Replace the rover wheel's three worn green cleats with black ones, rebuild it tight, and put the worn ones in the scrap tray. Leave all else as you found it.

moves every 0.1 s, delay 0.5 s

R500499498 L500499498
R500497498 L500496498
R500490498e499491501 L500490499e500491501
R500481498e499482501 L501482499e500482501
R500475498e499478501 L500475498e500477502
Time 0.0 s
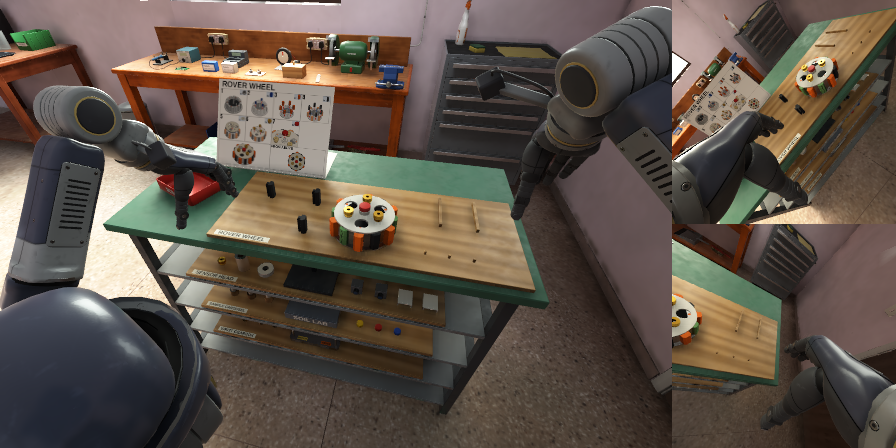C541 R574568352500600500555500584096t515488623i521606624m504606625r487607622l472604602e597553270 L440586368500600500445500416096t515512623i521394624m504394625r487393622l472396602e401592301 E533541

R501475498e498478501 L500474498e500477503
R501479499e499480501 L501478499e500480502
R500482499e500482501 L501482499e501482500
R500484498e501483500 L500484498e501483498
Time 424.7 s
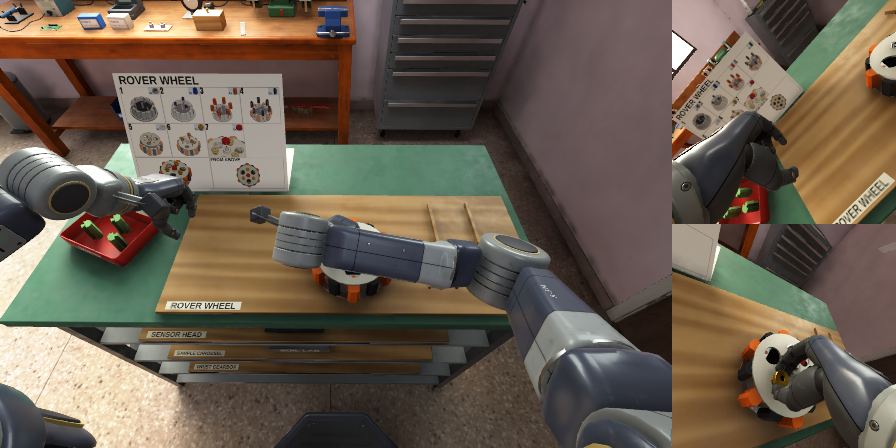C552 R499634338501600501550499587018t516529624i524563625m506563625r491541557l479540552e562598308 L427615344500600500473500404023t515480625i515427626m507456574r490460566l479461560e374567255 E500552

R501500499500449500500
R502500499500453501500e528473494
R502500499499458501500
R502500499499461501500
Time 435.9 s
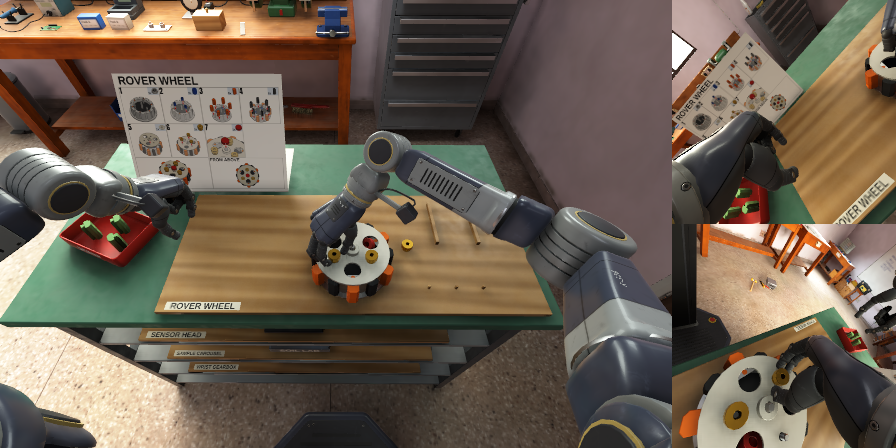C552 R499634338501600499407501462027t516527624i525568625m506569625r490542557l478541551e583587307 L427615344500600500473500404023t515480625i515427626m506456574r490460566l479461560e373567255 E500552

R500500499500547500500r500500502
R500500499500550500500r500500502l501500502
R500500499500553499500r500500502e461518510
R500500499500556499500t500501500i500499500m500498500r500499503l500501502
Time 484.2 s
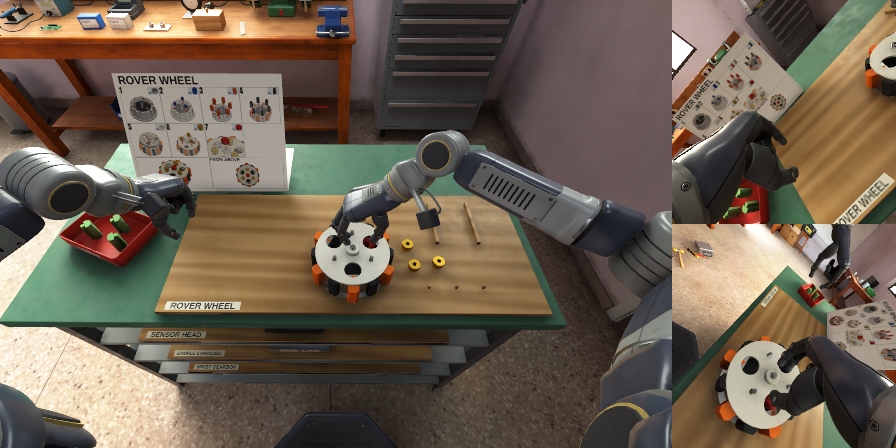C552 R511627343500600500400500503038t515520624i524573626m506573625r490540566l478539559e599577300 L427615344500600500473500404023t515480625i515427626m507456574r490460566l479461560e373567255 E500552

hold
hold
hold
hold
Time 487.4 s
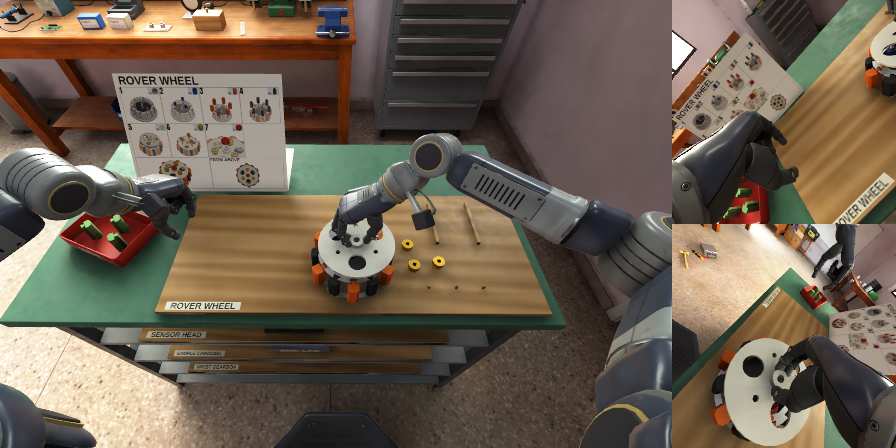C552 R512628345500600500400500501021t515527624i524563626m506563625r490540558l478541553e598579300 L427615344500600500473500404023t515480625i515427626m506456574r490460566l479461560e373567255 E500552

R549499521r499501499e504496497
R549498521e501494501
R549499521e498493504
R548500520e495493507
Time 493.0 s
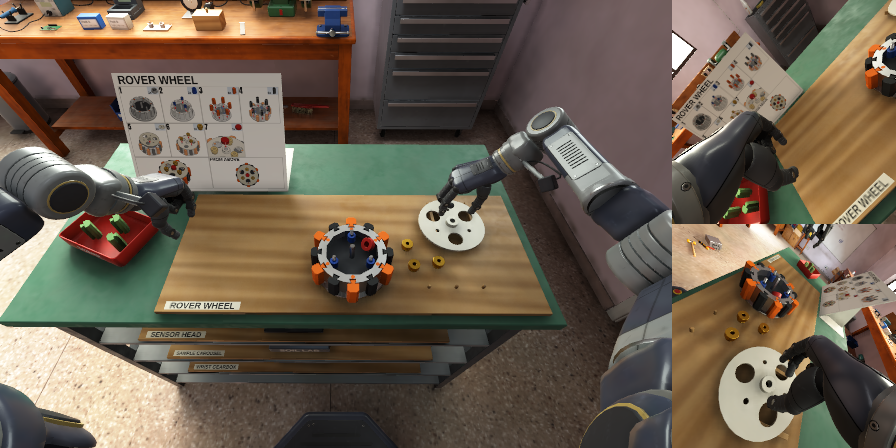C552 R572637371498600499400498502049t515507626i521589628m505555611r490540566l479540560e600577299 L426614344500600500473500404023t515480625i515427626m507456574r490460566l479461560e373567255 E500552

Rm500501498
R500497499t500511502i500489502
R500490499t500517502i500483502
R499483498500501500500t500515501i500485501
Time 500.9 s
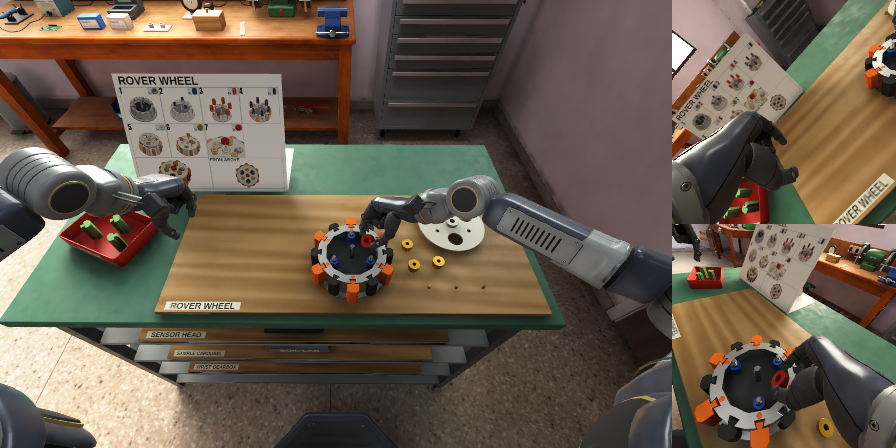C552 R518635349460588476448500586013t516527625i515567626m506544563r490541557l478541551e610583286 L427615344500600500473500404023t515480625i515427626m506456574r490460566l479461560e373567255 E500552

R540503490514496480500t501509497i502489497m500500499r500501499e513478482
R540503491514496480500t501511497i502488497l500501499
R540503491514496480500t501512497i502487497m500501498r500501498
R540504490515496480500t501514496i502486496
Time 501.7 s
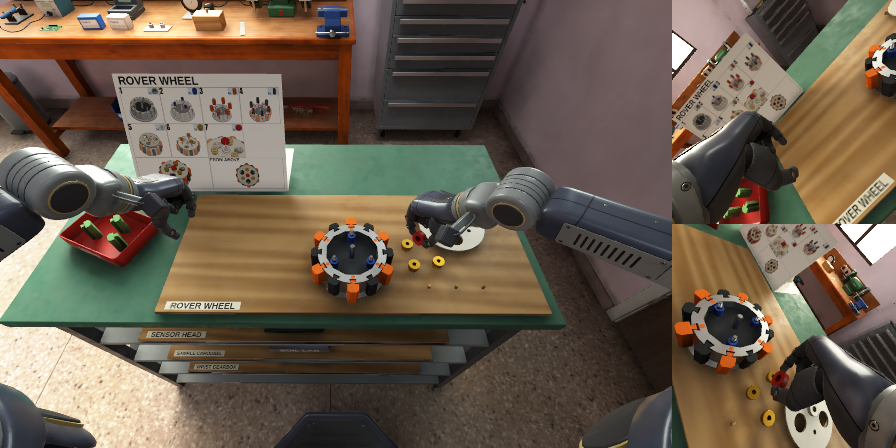C552 R546629346504600504441499581013t516527624i515566625m506544564r490543557l478541552e621564275 L426615344500600500473500404023t515480625i515427626m506456574r490460566l479461560e373567255 E500552

R541505491516496482500t500510498i501491498e500521452
R539506492516496483500t500507499i500495499e495524450
R531509493513497486500m500499501r500499501l501499501e490528456
R522513495509498490500i501494498m500499502r500499502e488527467
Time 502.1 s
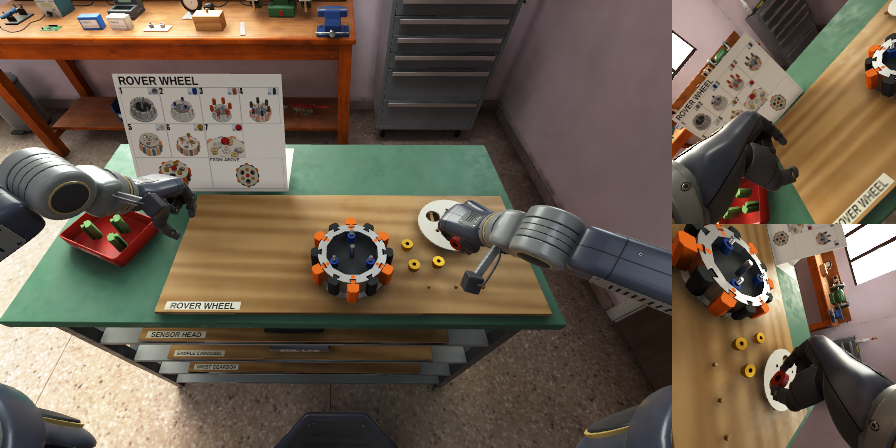C552 R565631342531591527436500577013t516528624i515566626m506545563r490543556l478542551e625565261 L426615344500600500473500404023t515480625i515427626m507456574r490460566l479461560e373567255 E500552

R513516497506499494500e488524479
R507517498503499496500
R503519498
R501520499
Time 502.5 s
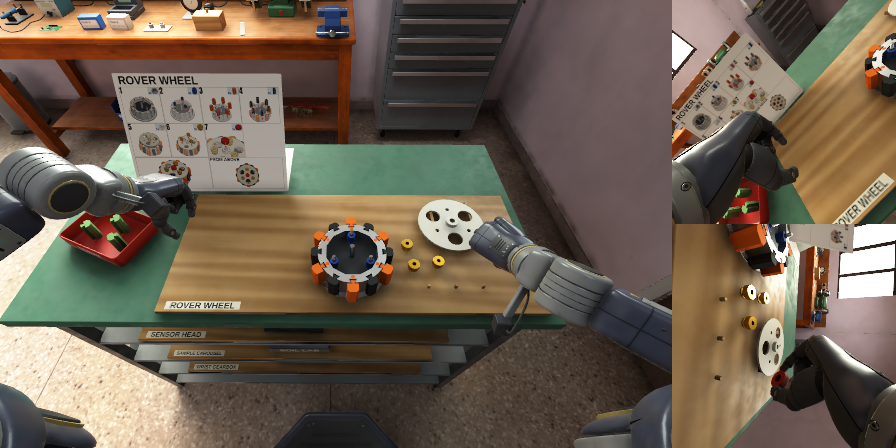C552 R583632340551571549432499573014t516527625i515566626m506545563r490543556l478542551e625574240 L426615345500600500473500404023t515480625i515427626m507456574r490460566l479461560e373567256 E500552

R500518499
R500514499
R500508499
R500503499
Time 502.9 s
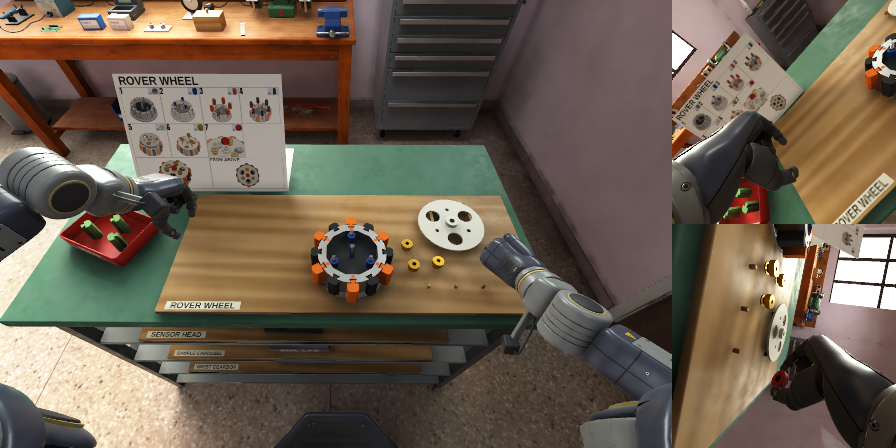C552 R590639339557559557430500571013t516527625i515567625m506544565r490542558l478541552e620585229 L426615345500600500473500404023t515480625i515427626m507456574r490460566l479461560e373567256 E500552

hold
hold
R500502499
R500505499
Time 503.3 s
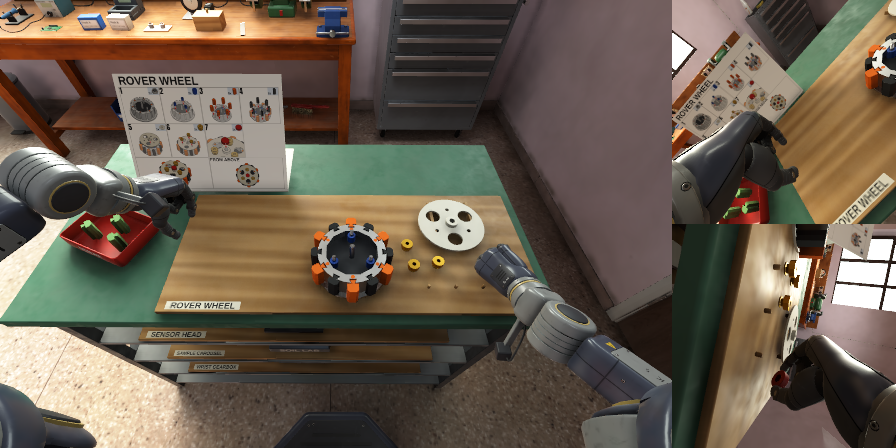C552 R590647339557559557430500571013t516527625i515567625m506544565r490542558l478541552e616591227 L426615345500600500473500404023t515480625i515427626m507456574r490460566l479461560e373567256 E500552

R500505499
R500504499
R500503499501500500500
R499502499
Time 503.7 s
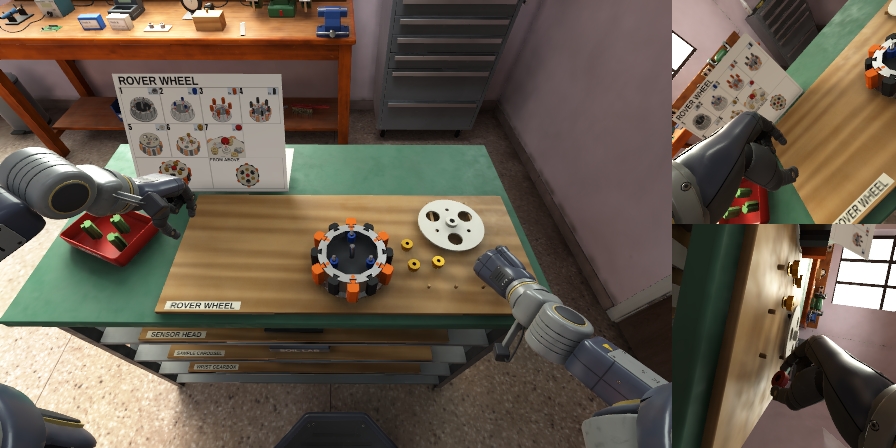C552 R590648339557559557430500571013t516527625i515567625m506544565r490542558l478541552e616592227 L426615345500600500473500404023t515480625i515427626m507456574r490460566l479461560e373567256 E500552

R499502498
R499502497e502498502
Re504496504
R500502498
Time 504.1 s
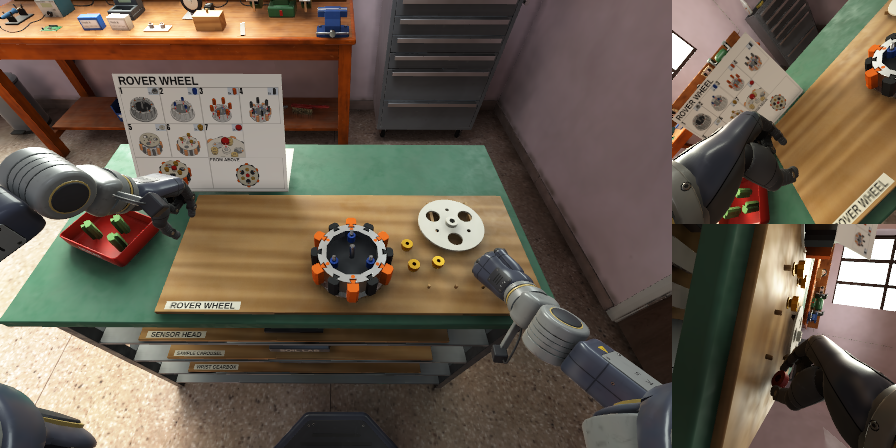C552 R590650339557559557430500571013t516527625i515567625m506544565r490542558l478541552e615594226 L426615345500600500473500404023t515480625i515427626m507456574r490460566l479461560e373567256 E500552

R499502498t502507498m500500501l500500501
Rt501505499i500495499
R500501499t500502500i500498500l501500500
Rt499499500i500501500m500500499l500500499
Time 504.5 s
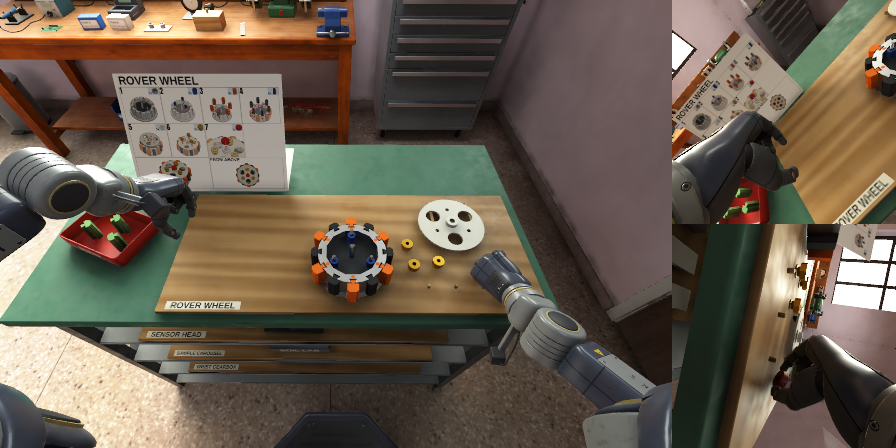C552 R590651338557559557430499571013t516527625i515567625m506544565r490542558l478541552e614595226 L427615345500600500473500404023t515480625i515427626m507456574r490460566l479461560e373567256 E500552

Rt500498500i501502500
Rt500496500i500503500
Rt500495500i500504500
Rt500494500i500504500m500499504r500500502l500500502
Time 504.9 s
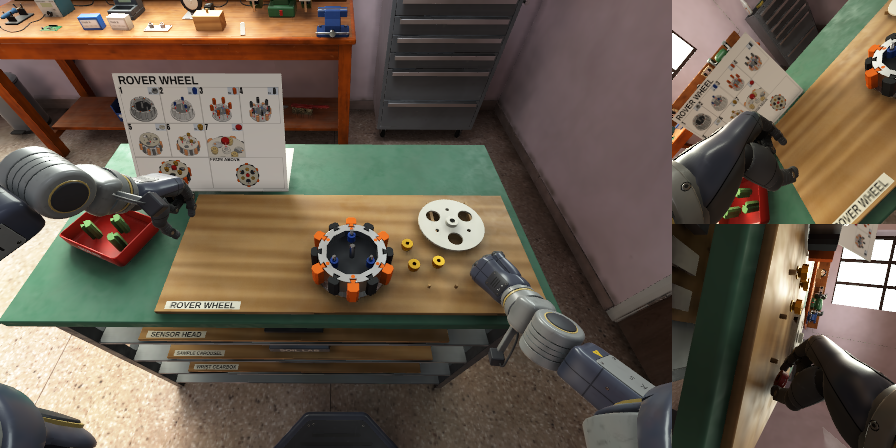C552 R589651338557559557430499571013t516527625i515567625m507544565r490542558l478541553e614595226 L426615345500600500473500404023t515480625i515427626m507456574r490460566l479461560e373567256 E500552

Rm500500506l500499503
Rt500498499i500501500m500499507r500497504
Rm500500505r500498504l501498504
Rt500501500m500500504
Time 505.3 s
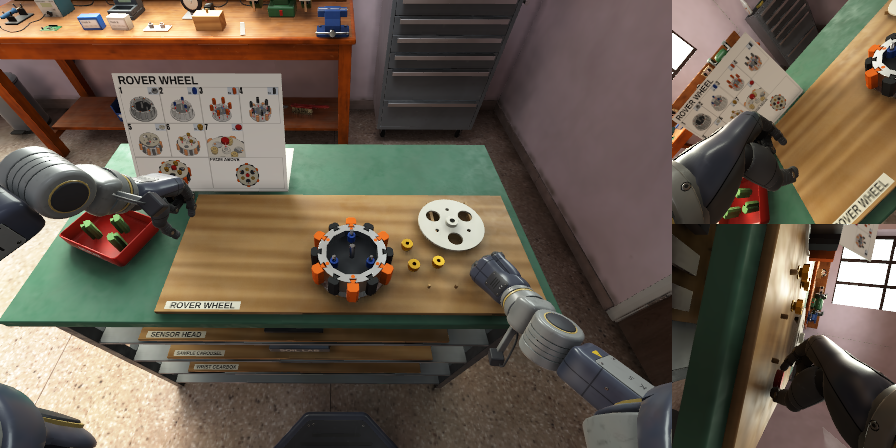C552 R589652338557559557430499571018t516524625i515570625m507544565r490542558l478541552e614595226 L426615345500600500473500404023t515480625i515427626m507456574r490460566l479461560e373567256 E500552

Rr500500502l501499503
R500499499r500500502
R500494499r500500502
R500490499l500501501
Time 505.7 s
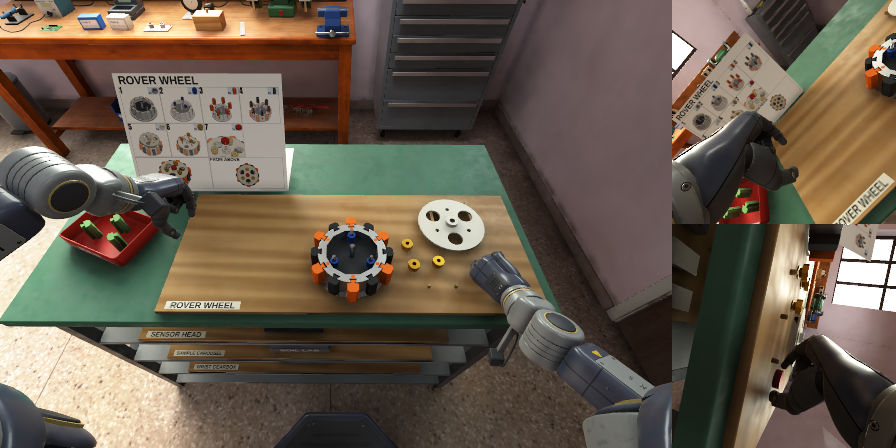C552 R589652338557559557430499571023t515520625i515573625m507543571r490540561l478540555e614595226 L426615345500600500473500404023t515480625i515427626m506456574r490460566l479461560e373567256 E500552

R500487499499499501500
R501485499497498503500
R502485500493496506500
R502484500490493509500
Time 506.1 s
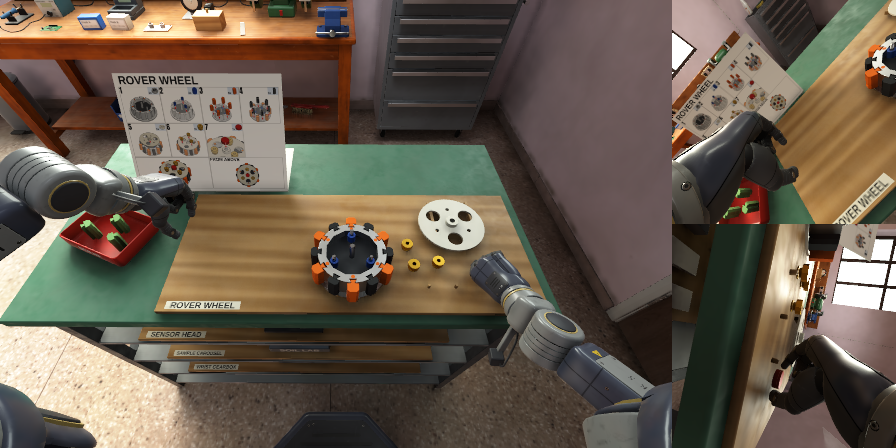C552 R589651338557559557430499571023t516520625i515573625m507543574r490540565l479538558e614595226 L426615345500600500473500404023t515480625i515427626m507456574r490460566l479461560e373567256 E500552

R501483500489492510500
R501483500489492510500
R501487500490493508500
R502490500493495505500
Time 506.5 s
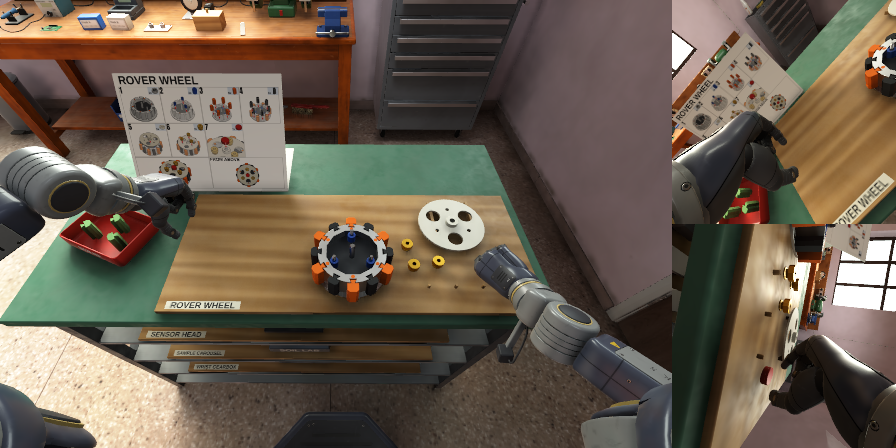C552 R589646338554563556428499570023t516521625i515573625m507543574r490540566l479539559e619588228 L426615345500600500473500404023t515480625i515427626m507456574r490460566l479461560e373567256 E500552

R501494500496498503500
hold
hold
hold
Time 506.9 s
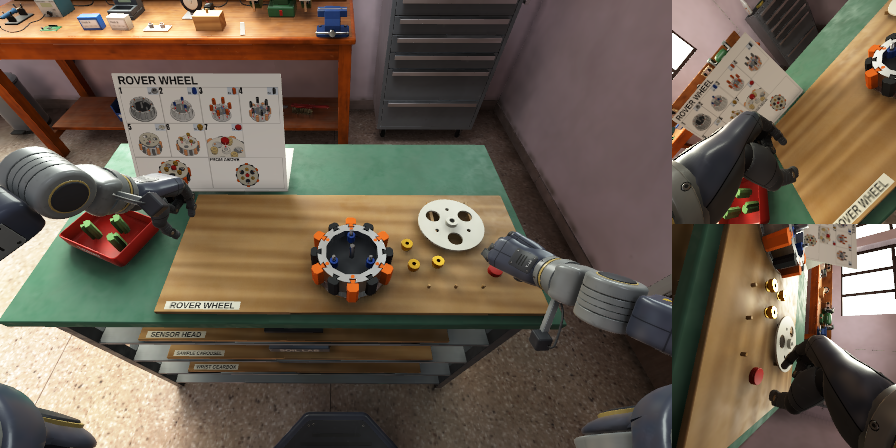C552 R589640338537578550420500561023t516521625i515573625m507543574r490540566l479539559e627559241 L426615345500600500473500404023t515480625i515427626m506456574r490460566l479461560e373567256 E500552

hold
hold
hold
hold
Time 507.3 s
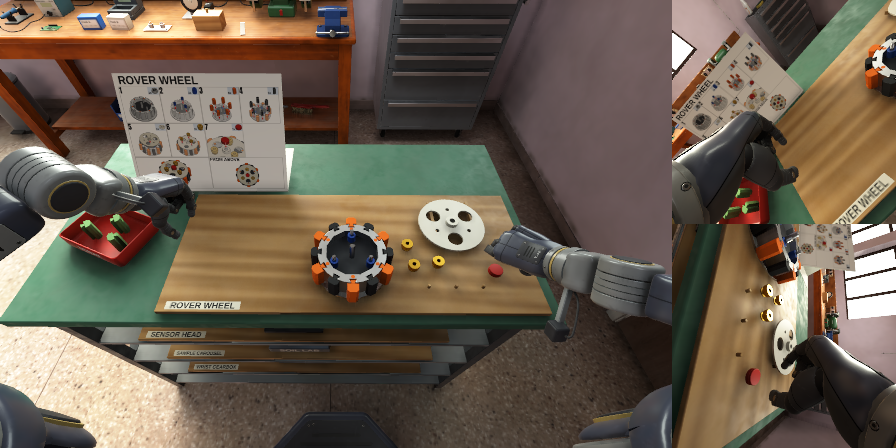C552 R590638338533582546419500558023t516521625i515573625m507543574r490540566l479539559e626547248 L426615345500600500473500404023t515480625i515427626m507456574r490460566l479461560e373567256 E500552

R500500499t499499500i500502501m500500501
Rt499492501i501510502m499501512
Rt499481501i504520501m498511532
Rt500473499i507527498m497537546
Rt501475497i506522497m500558537
Ri505513498m502546518
Rt500493498m503528502
Rm501511500
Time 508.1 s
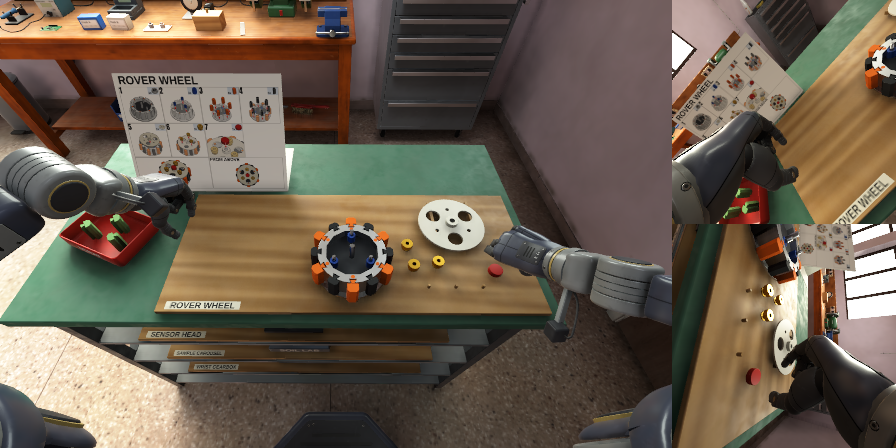C552 R590638338533582546419500558030t515516625i516580627m506543582r490540566l479539559e626547248 L426615345500600500473500404023t515480625i515427626m507456574r490460566l479461560e373567256 E500552

Rm500506500
hold
hold
Re500498502
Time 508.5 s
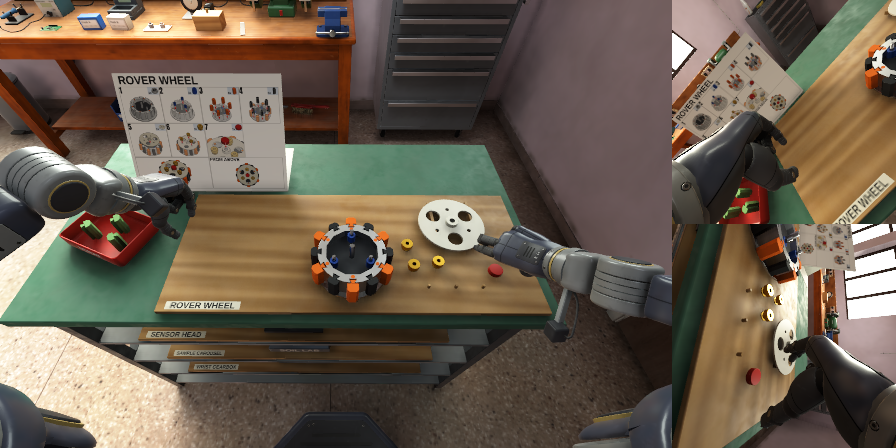C552 R590638338533582546419500558096t515489623i523606624m506598626r490540566l479539559e626547248 L426615345500600500473500404023t515480625i515427626m507456574r490460566l479461560e373567256 E500552

Re499494506
hold
Re499495505
Re498495507
Re498494507
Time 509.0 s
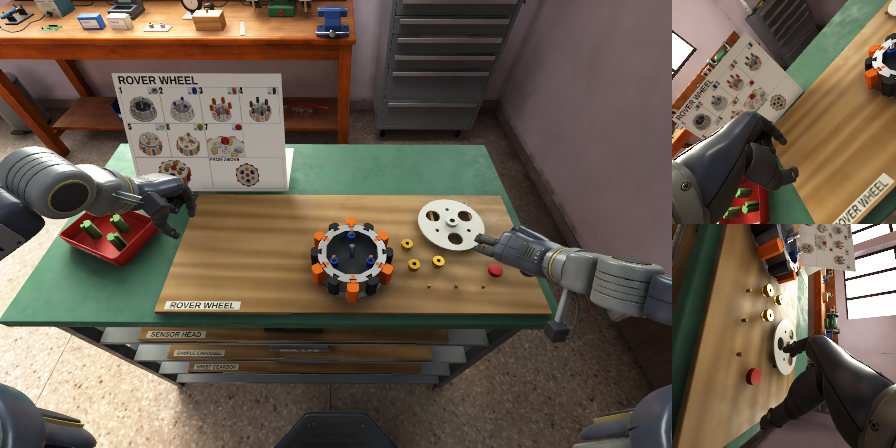C552 R590638338533582547419500558096t515488623i524604625m506606625r490540566l479539559e626547248 L426615345500600500473500404023t515480625i515427626m507456574r490460566l479461560e373567256 E500552

Re498494507
Re498493507
Re498493507
Re497492509
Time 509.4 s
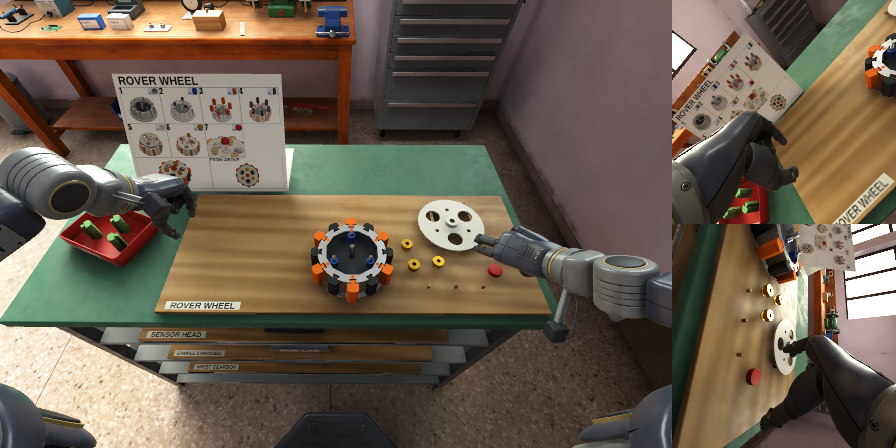C552 R590638338533582546419500558096t515488623i524604625m506606625r490540566l479539559e626545250 L426615345500600500473500404023t515480625i515427626m507456574r490460566l479461560e373567256 E500552

Re496490511
Re495489513
R499499500499499501500t500512502i500493501m500494500e497493508
R499497502495497504500t500517502i500488501m500488500
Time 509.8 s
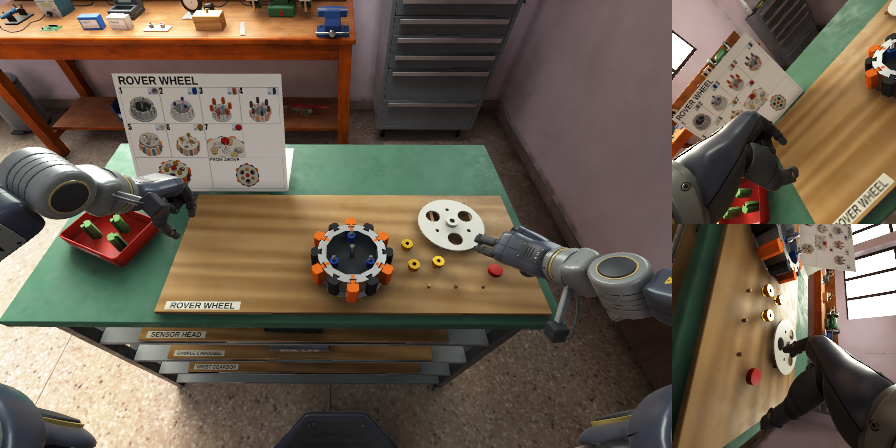C552 R590638338533582547419500558096t515488623i524604625m506606625r490540566l479539559e625542252 L426615345500600500473500404023t515480625i515427626m507456574r490460566l479461560e373567256 E500552

R499496503491495507500t500516501i500490500m500488500
R501495503488494507500t500511500m500488500e509535477
R501494504486494508500t500511500i500494499m500488500e505528492
R500494505486494508500t500514500i500490500m500488500e502519505
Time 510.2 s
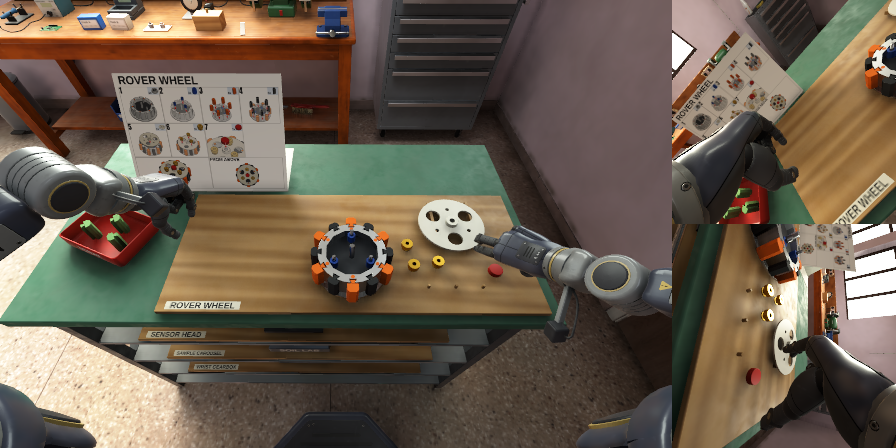C552 R590638338533582547419500558096t515488623i524604625m506606625r490540566l479539559e624538256 L426615345500600500473500404023t515480625i515427626m507456574r490460566l479461560e373567256 E500552

R498495505486493508500t500512500i500489500m500488500
R497495505485493508500t500503500i500489500m500489500
R497494505486493507500t500502500i500490500m500495500
R497495506488493505500t500502500i500495500m500496500
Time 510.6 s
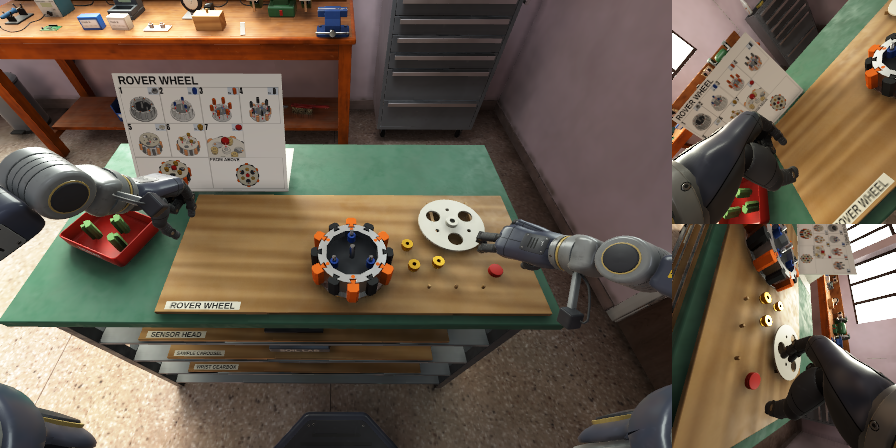C552 R589637339523590538415500552071t515506625i524592626m506593625r490540566l479539559e626547249 L426615345500600500473500404023t515480625i515427626m506456574r490460566l479461560e373567256 E500552

R496496508489493504500t500502499i500499499
R495497510491494503500t500507499i500497499m500495499r500501499l500500499
R493498512494494502500t500501500i500499500m500499500r500500501l501500500
R491499514497494501500r500500501l500500501
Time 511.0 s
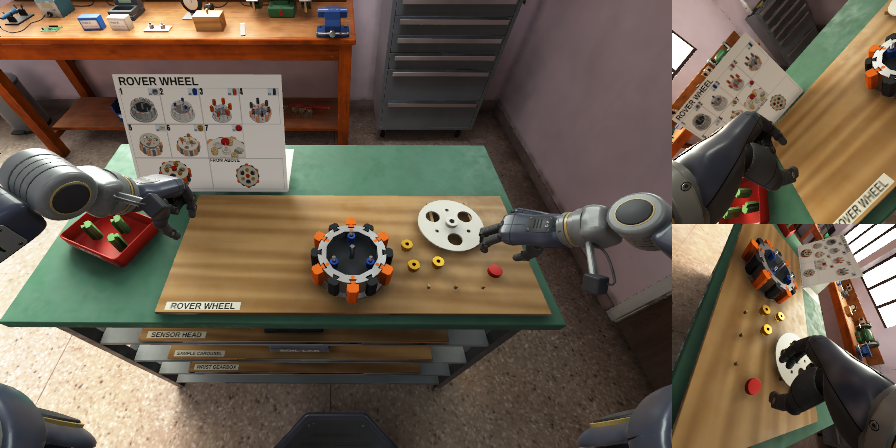C552 R588636341509598519410500544045t515519625i524580626m506577626r490540566l479539559e626554255 L426615345500600500473500404023t515480625i515427626m507456574r490460566l479461560e373567256 E500552

R491500516499494500500m500502500r500500501
R491500516500494500500
R491500516501494500500t500499500
R491500516501494500500
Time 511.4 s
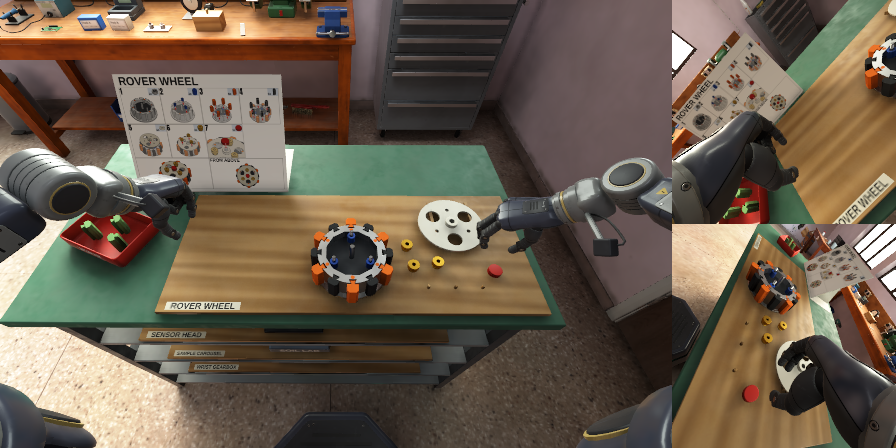C552 R586634344501600502406500534037t515521624i524574625m506573625r490540565l478539559e624555267 L426615344500600500473500404023t515480625i515427626m507456574r490460566l479461560e373567255 E500552

R491500516500494500500
R491500516500494500500
R490500517500494500500
R490500517500494500500
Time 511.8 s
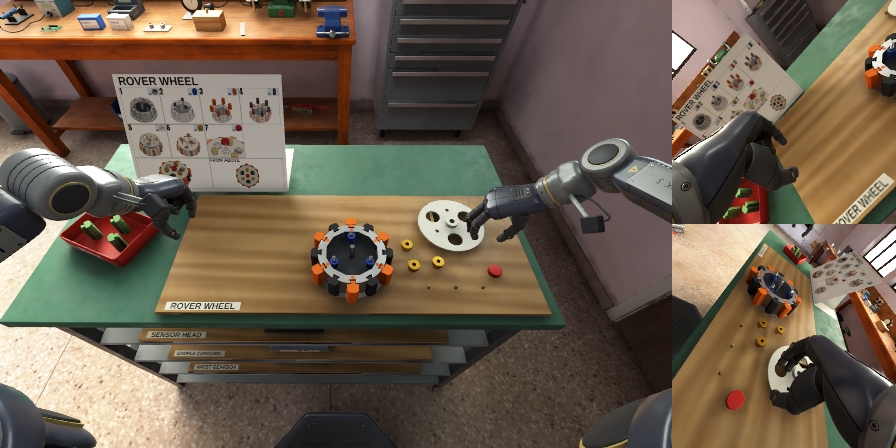C552 R582634351499600499403500525037t515521624i524574625m506573625r490540566l478539560e620557277 L426615344500600500473500404023t515480625i515427626m507456574r490460566l479461560e373567255 E500552

R491500516500494500500
R491500516501494499500
R491500515501494499500
R493502512500495500500
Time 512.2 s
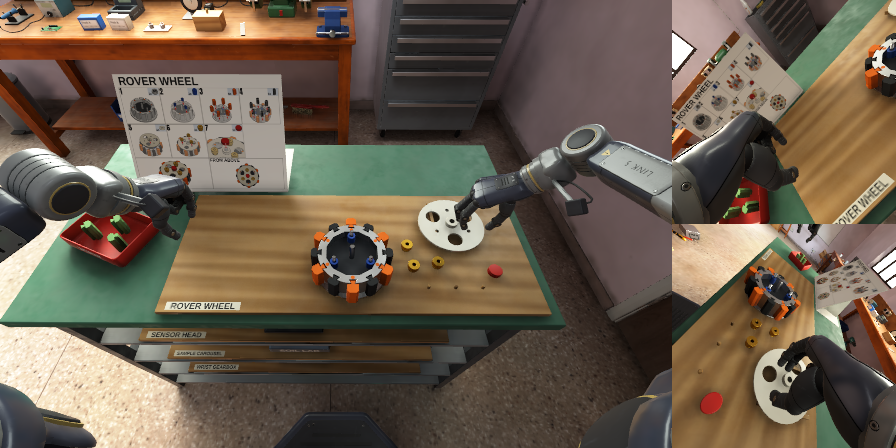C552 R578634359499600500401499516038t515520624i524574625m506573625r490540566l478539560e615560286 L426615344500600500473500404023t515480625i515427626m507456574r490460566l479461560e373567255 E500552

R495505509500497500500
R497507504
R499506500
R501503499
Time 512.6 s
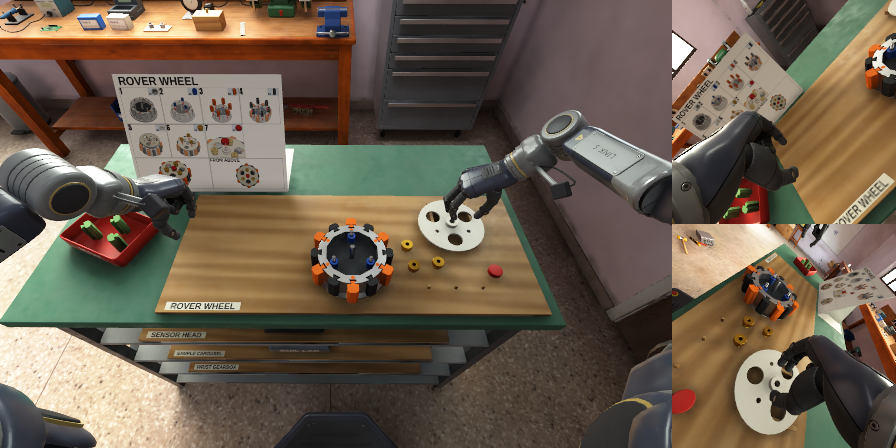C552 R574635367500600500400500507038t515520624i524574625m506573625r490540566l478539560e607562296 L426615344500600500473500404023t515480625i515427626m507456574r490460566l479461560e373567255 E500552

R501501499
hold
hold
R500506499
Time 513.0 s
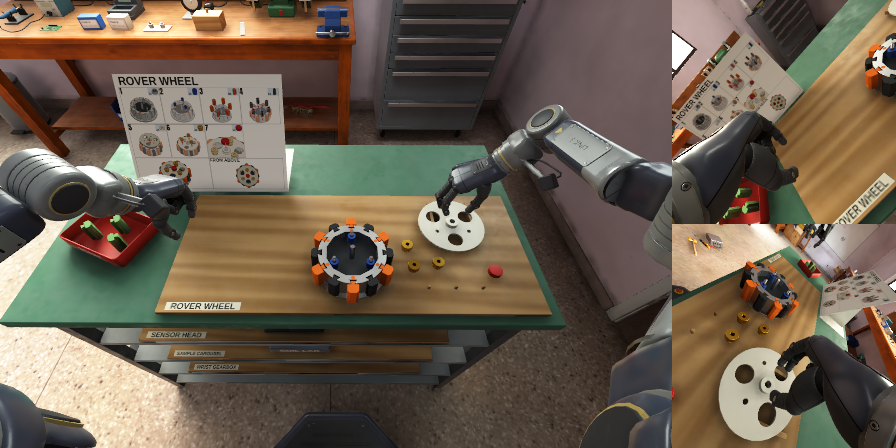C552 R572637371500600499400500501038t515520624i524574625m506573625r490540566l478539560e601564301 L427615344500600500473500404023t515480625i515427626m507456574r490460566l479461560e373567255 E500552

R501512498
R501517498
R500518499
R500515499
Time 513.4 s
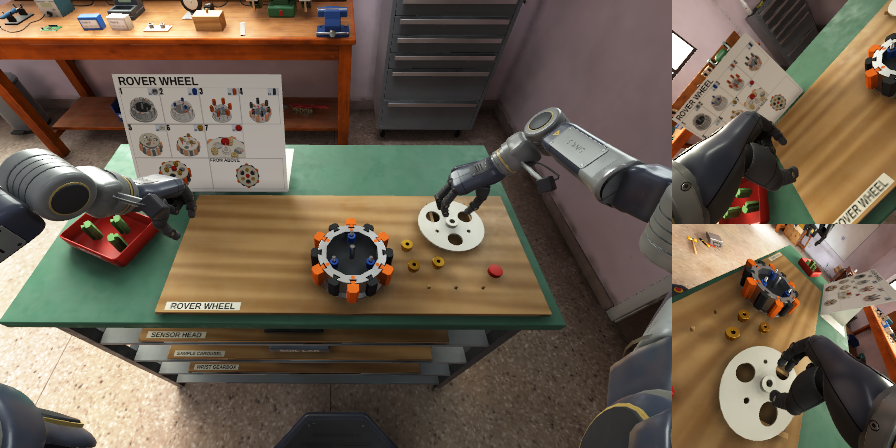C552 R572638371500600500400500502038t515520624i524574625m506573625r490540566l478539560e601565302 L426615344500600500473500404023t515480625i515427626m507456574r490460566l479461560e373567255 E500552

R500510499t500505500i500496500m500496500
R500506498i500495500
R500502499t500505500i500495500m500496500
Rt500505500i500495500m500495500
